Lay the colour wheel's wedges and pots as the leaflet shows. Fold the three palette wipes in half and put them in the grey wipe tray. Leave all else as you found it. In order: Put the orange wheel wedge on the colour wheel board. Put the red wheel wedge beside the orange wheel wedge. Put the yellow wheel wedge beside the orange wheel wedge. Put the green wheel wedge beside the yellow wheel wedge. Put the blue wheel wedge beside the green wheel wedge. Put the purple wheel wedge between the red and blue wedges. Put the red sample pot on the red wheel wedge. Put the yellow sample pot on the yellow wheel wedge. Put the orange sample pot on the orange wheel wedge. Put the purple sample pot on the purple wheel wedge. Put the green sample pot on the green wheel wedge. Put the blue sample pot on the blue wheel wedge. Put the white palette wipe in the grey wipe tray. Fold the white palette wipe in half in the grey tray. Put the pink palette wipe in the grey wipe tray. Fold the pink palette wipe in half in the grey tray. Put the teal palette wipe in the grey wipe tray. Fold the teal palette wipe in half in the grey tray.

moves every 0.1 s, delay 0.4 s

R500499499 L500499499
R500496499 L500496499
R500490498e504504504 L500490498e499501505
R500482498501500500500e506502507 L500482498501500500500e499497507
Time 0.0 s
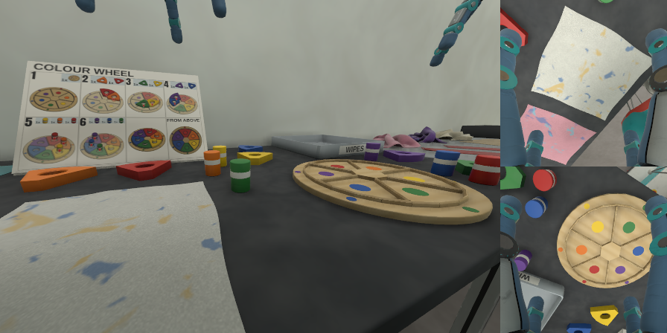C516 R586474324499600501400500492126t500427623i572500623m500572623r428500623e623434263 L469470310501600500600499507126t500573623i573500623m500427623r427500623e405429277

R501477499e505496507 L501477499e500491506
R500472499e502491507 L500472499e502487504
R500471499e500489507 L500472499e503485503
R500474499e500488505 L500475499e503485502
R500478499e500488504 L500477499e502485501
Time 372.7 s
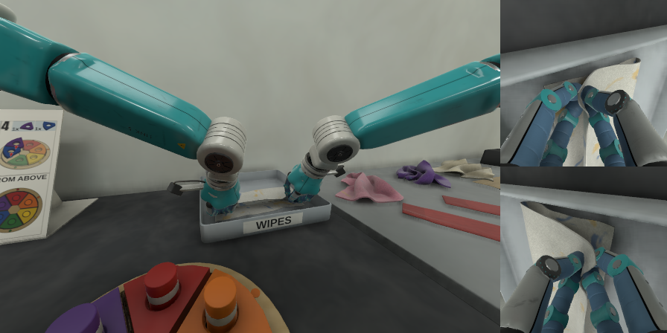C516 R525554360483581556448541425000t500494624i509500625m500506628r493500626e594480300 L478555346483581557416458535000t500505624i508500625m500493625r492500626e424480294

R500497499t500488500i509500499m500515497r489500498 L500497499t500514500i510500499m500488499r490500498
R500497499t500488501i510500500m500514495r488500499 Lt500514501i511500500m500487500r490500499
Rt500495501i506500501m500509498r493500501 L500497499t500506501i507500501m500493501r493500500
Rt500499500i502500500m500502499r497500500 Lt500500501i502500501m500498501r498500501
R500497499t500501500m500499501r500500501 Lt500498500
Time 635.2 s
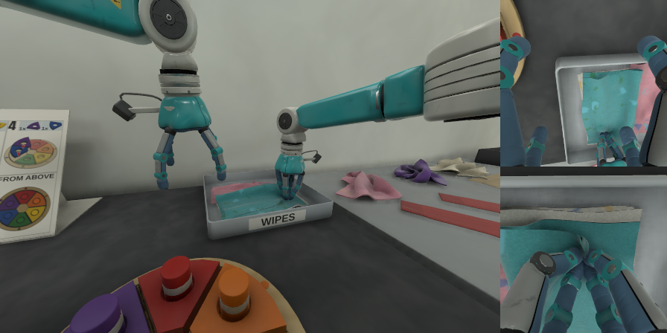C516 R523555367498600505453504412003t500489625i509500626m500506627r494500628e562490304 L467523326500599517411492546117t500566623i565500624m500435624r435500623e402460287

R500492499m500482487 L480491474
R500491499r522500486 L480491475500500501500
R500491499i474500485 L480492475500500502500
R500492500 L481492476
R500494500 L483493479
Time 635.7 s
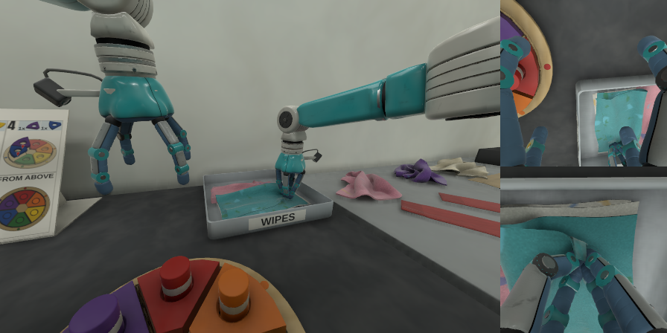C516 R523554367498600505453504412000t500491624i507500628m500504624r494500626e563489304 L457520314498599516412490546117t500566623i565500624m500435624r435500623e392456281

R500496499 L484494481499500501500
R500497499 L488495484
L491495488500500501500
L493496491
L495497493
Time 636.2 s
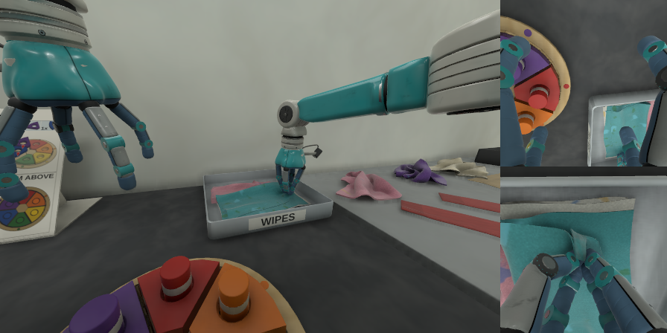C516 R523551367498600505453504412000t500491624i507500628m500504624r494500626e563487304 L447516302496598517412489546117t500566623i565500624m500435624r435500623e381453273

hold
hold
hold
R500500499499500501500
R501502499
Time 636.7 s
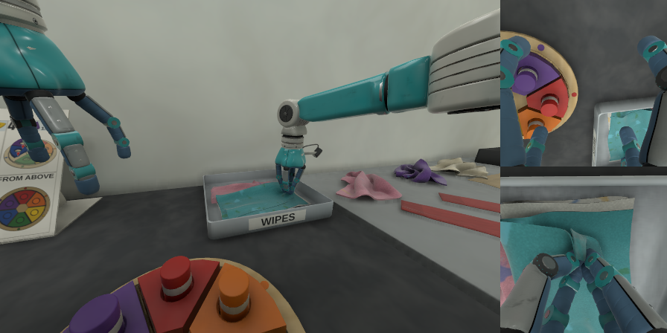C516 R523550367498600505453504412000t500491624i507500628m500504624r494500626e564487304 L443515297495598517412488546117t500566623i565500624m500435624r435500623e377451268

R501504500498500502500
R501506500497500503500
R501506499497500504500
R501505499498499503500
R501503500499500502500
R500502500499500501500m500482489r522500487
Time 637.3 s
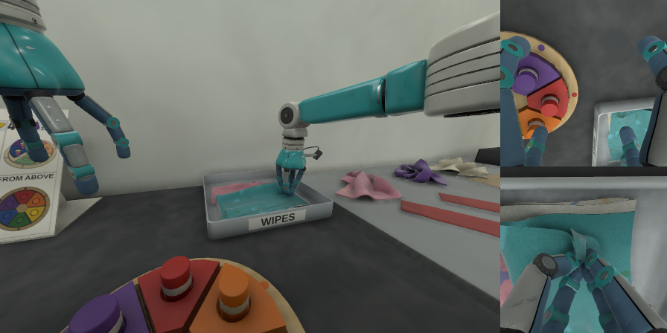C516 R523552367496600503453500412000t500491624i507500628m500504624r494500626e563488304 L443515297495599516412488546117t500566623i565500624m500435624r435500623e377451268

R500501499499500501500t500503496i487500493m500494495r509500494
R499501498t500485499i512500498m500518500r484500499
R499501498t500469500i530500498m500534500r471500499
R499501497500500501500t500471499i535500495m500531500r467500497
R499500497t500479499i536500494m500525500r474500499
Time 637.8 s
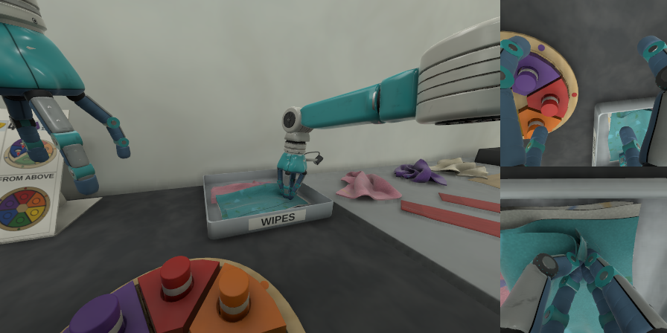C516 R523555367492600499453495412000t500491624i507500628m500504624r494500626e560491303 L443515297495599516412488546117t500566623i565500624m500435624r435500623e377451268

R500501497t500489498i530500493r486500498
R500500497t500493499i522500494
R500499497499500501500t500495500i515500497r498500500
R500499497 L500498499
R500498497t500502501i493500504m500494499r505500500
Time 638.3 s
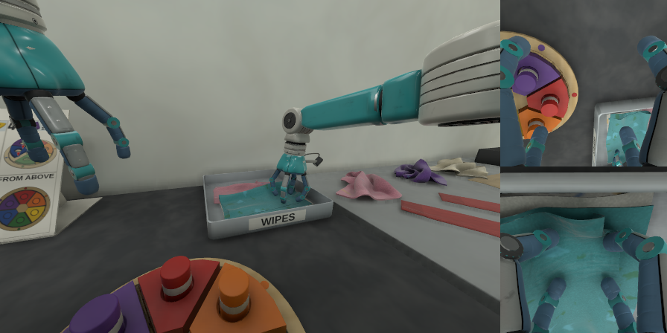C516 R523555367490600499454494412062t500461623i536500622m500536624r463500623e561491303 L443515297495599516412488546117t500566623i565500624m500435624r435500623e377451268

R500499497500500501500t500509500i481500504m500487498r513500498
R500499497t500503501i490500505m500501500r499500500
R499499496i494500502
R499499496t500503500i496500501m500496500r504500500
R499499497499500501500t500508498i490500499m500487497r513500497
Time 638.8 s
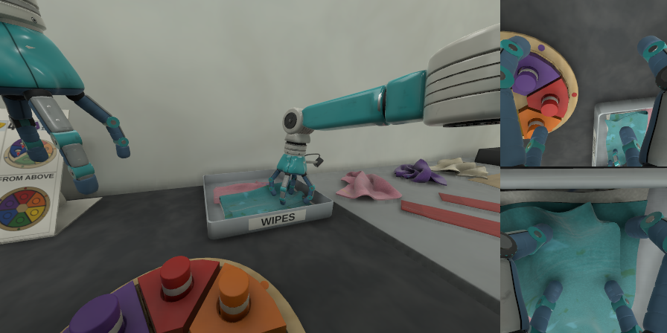C516 R523555365490599498454493412067t500457623i551500620m500538623r462500623e563491303 L443515297495599516412488546117t500566623i565500624m500435624r435500623e377451268

R499499497t500507499i492500500m500487498r512500498
R499499496i495500500m500493499
R500498497500500501500t500502500
R499498497m500500501r500500501
R499497497500500501500
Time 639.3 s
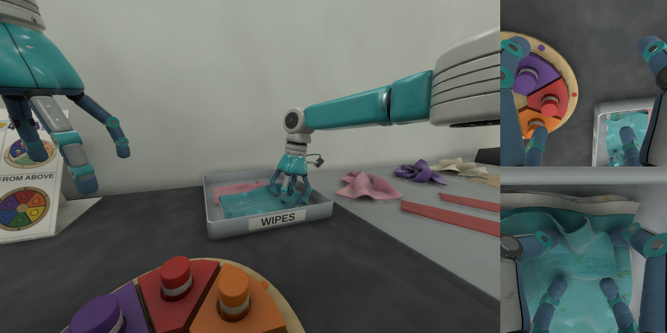C516 R522555364488599497454492412051t500465622i537500622m500529622r470500622e565491303 L443515297495599516412488546117t500566623i565500624m500435624r435500623e377451268

R499493497t500500501i501500501
R499489497t500496501i502500500m500511501r490500501
R498486497t500492501i506500500m500515501r486500501
R498486497i505500500e504490501
R499487497
